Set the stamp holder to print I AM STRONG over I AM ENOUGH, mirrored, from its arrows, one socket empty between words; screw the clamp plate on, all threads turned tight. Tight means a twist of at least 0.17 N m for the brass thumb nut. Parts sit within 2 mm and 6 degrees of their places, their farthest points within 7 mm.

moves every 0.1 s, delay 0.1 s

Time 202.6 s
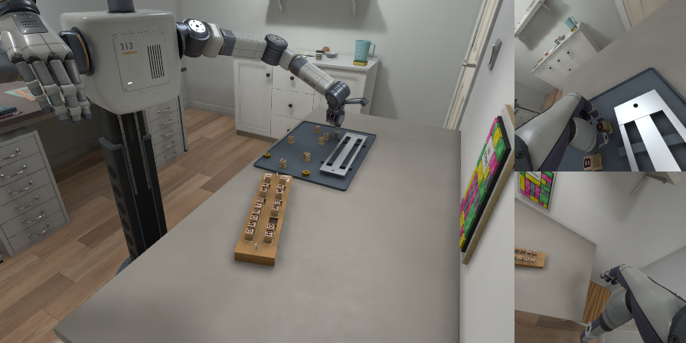C531 R423545378500600500573500431096t515488623i521606624m504606625r487607622l472604602e332536389 L588638569500600500471500404005t516468624i516440625m506456570r490460562l479460556e517559590

L500488500m500500497r500500497l500500498
L500482500m500500497r500500497l500500498
L500480500
L500486500m500500497r500499497l500499498
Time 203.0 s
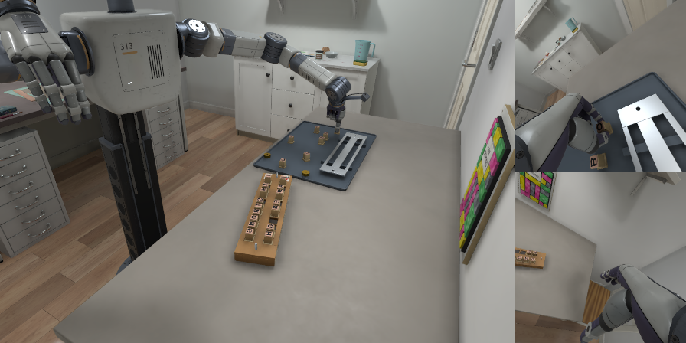C531 R423545378500600500573500431096t515488623i521606624m504606625r487607622l472604602e332536389 L588631569500600500471500404005t515468624i516440625m506456567r490460559l479460553e517556592

hold
Lm500500497l500499498
hold
Lm500499498r499499499
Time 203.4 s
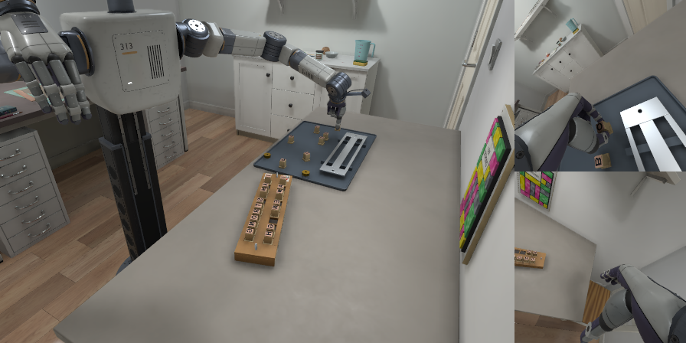C531 R423545378500600500573500431096t515488623i521606624m504606625r487607622l472604602e332536389 L588630569500600500471500404005t515468624i516440625m507455563r490458556l478459551e517556592

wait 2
L500490500
L499480497500501500500
L495474489499503500500e498488506
L489474479500506500500
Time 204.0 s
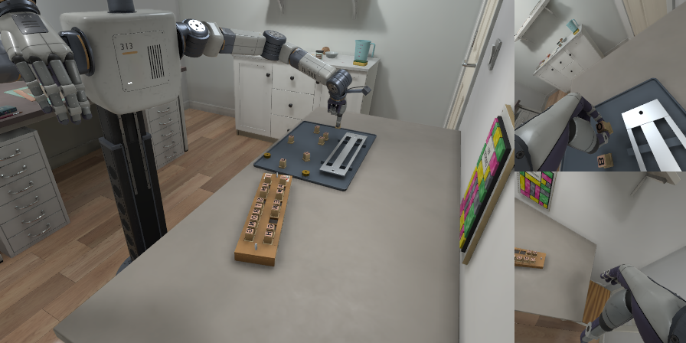C531 R423545378500600500573500431096t515488623i521606624m504606625r487607622l472604602e332536389 L587625568500600500470500405005t515468624i516440625m507455562r490458556l478459551e516553593

L482481465500510500500
L477490454500513500500
L475497446500515500500
L473500444500515500500
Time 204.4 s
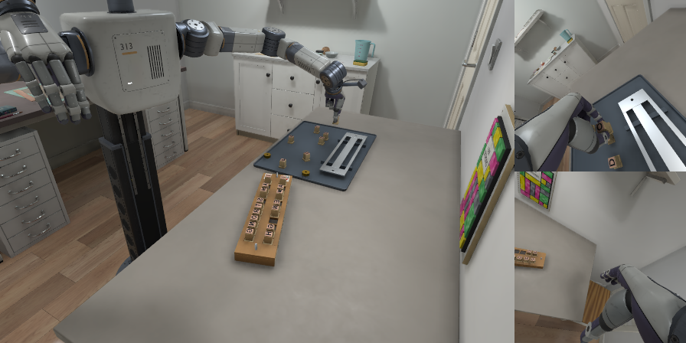C531 R423545378500600500573500431096t515488623i521606624m504606625r487607622l472604602e332536388 L579618552500600500455500411005t515468624i516440625m507455562r490458556l478459551e517553592

L473500445500515501500
L472500444500515501500
L473500445500515500500e511508476
L473501445499516500500
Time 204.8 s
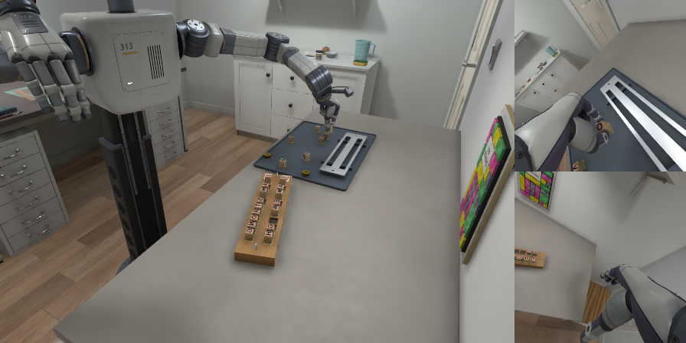C531 R423545378500600500573500431096t515488623i521606624m504606625r487607622l472604602e332536388 L567618528500600500436500423005t515468624i516440625m507455562r490458556l478459551e521557583

L473500445499516500500
L473500445500515501500
L473500445500515500500
L473500444500516500500e508510462
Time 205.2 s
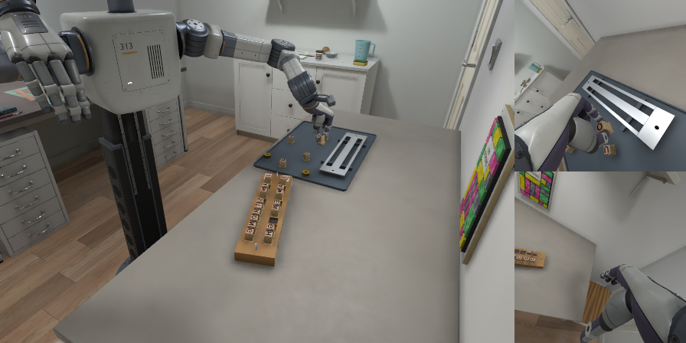C531 R423545378500600500573500431096t515488623i521606624m504606625r487607622l472604602e332536389 L555618504500600500420500440005t515468624i516440625m507455562r490458556l478459551e525563569

L473500445500516500500e507507459
L473500444500516501500e505507457
L473501446500515500500e502508457
L473500445499515500500e500506456
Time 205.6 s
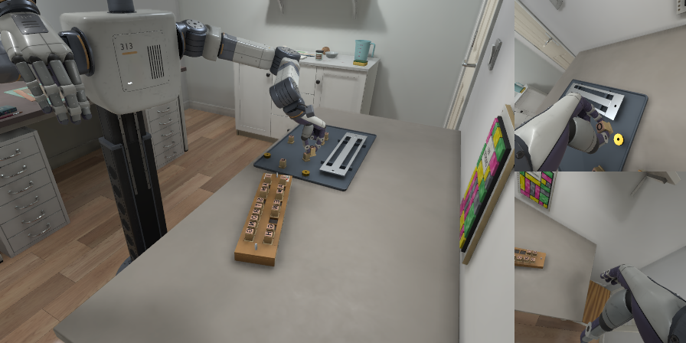C531 R423545378500600500573500431096t515488623i521606624m504606625r487607622l472604602e332536389 L544618480500600500408500460005t515468624i516440625m507455562r490458556l478459551e527566550

L473500445499515500500e497506455
L473500445500516500500e495504454
L472500445500516500500e493502454
L473500445500515500500e490501455
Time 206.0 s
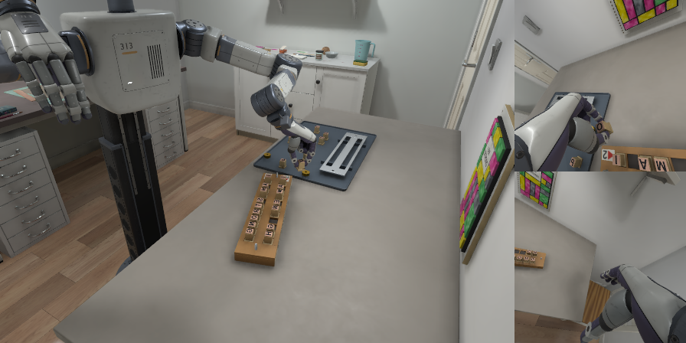C531 R423545378500600500573500431096t515488623i521606624m504606625r487607622l472604602e332536388 L532618457500600500402500482005t515468624i516440625m507455562r490458556l478459551e525568531

L473500444499515500500e487501455
L473500445499515500500e486499458
L474503448499515500500e484500460
L476506452500514500500e482501463
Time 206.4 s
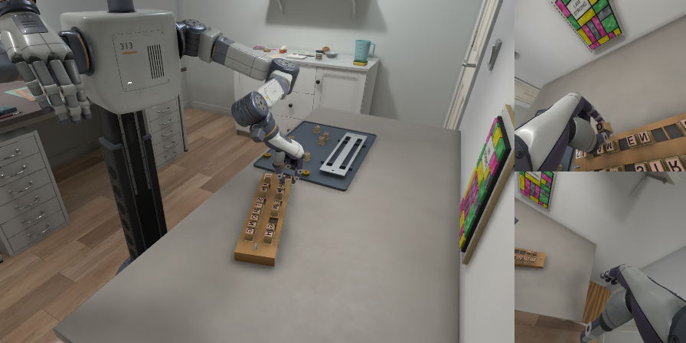C531 R423545378500600500573500431096t515488623i521606624m504606625r487607622l472604602e332536389 L520618433500600500400500505005t515468624i516440625m507455562r490458556l478459551e519567512

L482514464500510500500e484504473
L488521476499507500500t503484495r500499500
L494525489
L498523497
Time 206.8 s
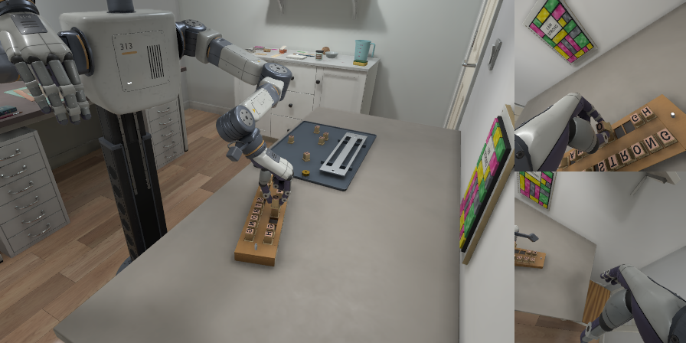C531 R423545378500600500573500431096t515488623i521606624m504606625r487607622l472604602e332536389 L513625419500600500402500519005t516468624i516440625m507455562r490458556l478459551e513570503

L500517500
L500510500
hold
hold
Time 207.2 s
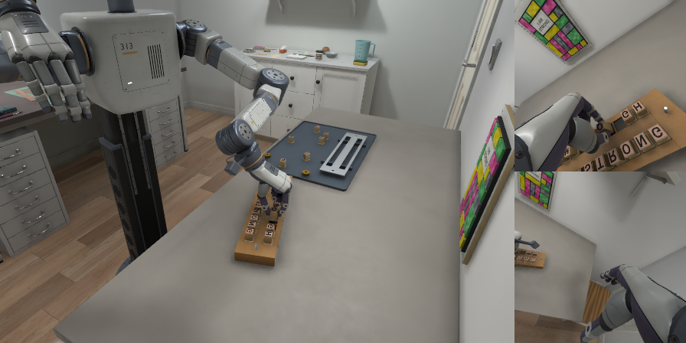C531 R423545378500600500573500431096t515488623i521606624m504606625r487607622l472604602e332536389 L513631419500600500402500519006t516468624i516440625m507455562r490457556l478459551e512573503

hold
hold
hold
L500501500500502500500
L500502500500505500500t501483495
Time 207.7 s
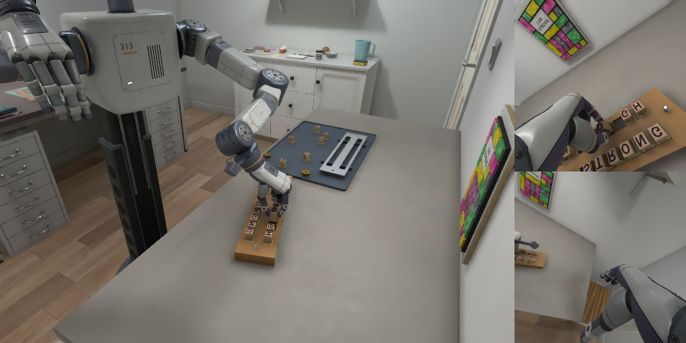C531 R423545378500600500573500431096t515488623i521606624m504606625r487607622l472604602e332536389 L513631419500600500402500520006t516468624i516440625m507455562r490457556l478459551e512573504

L501503500500505500500
L501503500
L500504500
L500505500
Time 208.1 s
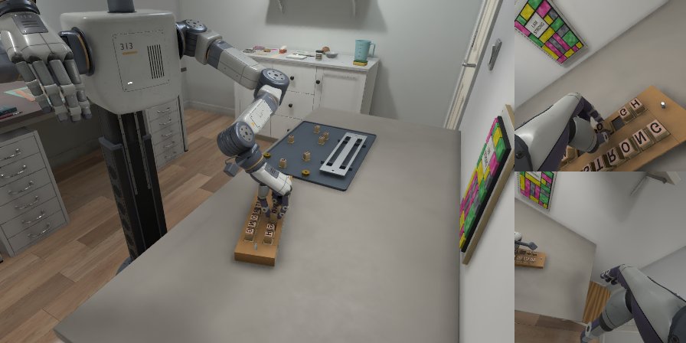C531 R423545378500600500573500431096t515488623i521606624m504606625r487607622l472604602e332536389 L513633419500600500403500524005t516468624i516440625m507455562r490457556l478459551e512574505

L500505501
hold
hold
Lt501485495i503515494
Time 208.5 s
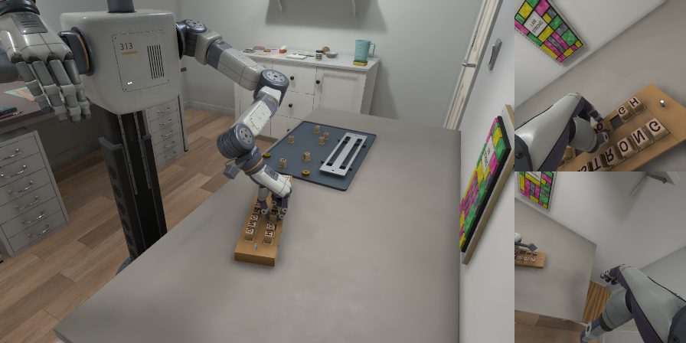C531 R423545378500600500573500431096t515488623i521606624m504606625r487607622l472604602e332536389 L513634419500600500403500524005t516468624i516440625m507455562r490457556l478459551e512574505

Lt500493498i501507498
Lt500501500i500499500
Lt500503500i499497500
Lt500504500i499496500
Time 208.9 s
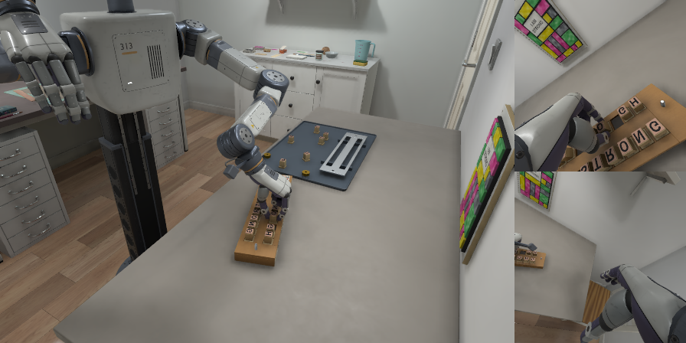C531 R423545378500600500573500431096t515488623i521606624m504606625r487607622l472604602e332536389 L513634419500600500403500524009t516470624i515438626m507455562r490457556l478459551e512574505

Lt499507500i499493500m500500502r500502502l500501502
Lt499504500i500494500m500501507r500501504l500502505
L500500499m500501505l500501504
Li500499500m500501507r500501506
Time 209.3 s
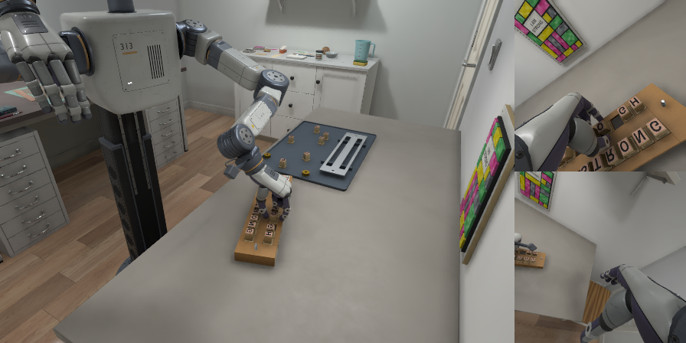C531 R423545378500600500573500431096t515488623i521606624m504606625r487607622l472604602e332536389 L513634419500600500403500524017t515475624i515431626m507456568r490459560l478460555e512574505

L500493500m500501505l501500502
L500483500m500500505r500501505
L502474505500499500500r500500502l500500502e508486503
L504470512500498500500r500500502l500500502e512483508
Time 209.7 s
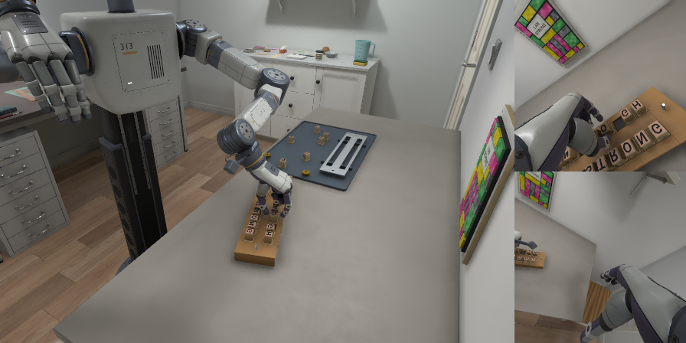C531 R423545378500600500573500431096t515488623i521606624m504606625r487607622l472604602e332536389 L513628420500600500403500523017t515475624i515431626m507456573r490460565l478460557e514571505

L509474526500495500500
L514482540500493500500
L518491550501491500500l501500501
L520497555501490501500e517498545
